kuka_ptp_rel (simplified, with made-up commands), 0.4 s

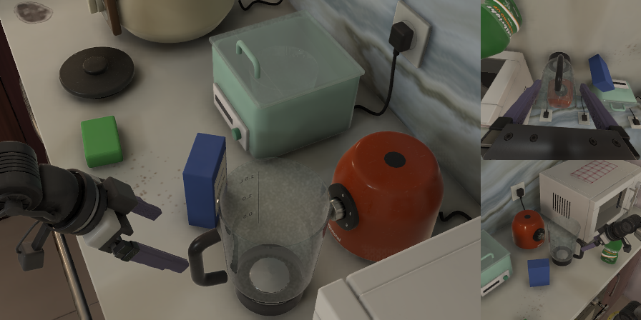R joints 16 -27 2 106 6 64 -10, 281 -61 235, 58 -8 -81, 13 99 -1, 80. Camera 127 -468 867, 37 55 -75, 83 -56 0

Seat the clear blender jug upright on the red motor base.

PTP_REL {A1 1.56, A2 -4.63, A3 1.16, A4 4.97, A5 2.07, A6 -10.17, A7 -1.05}
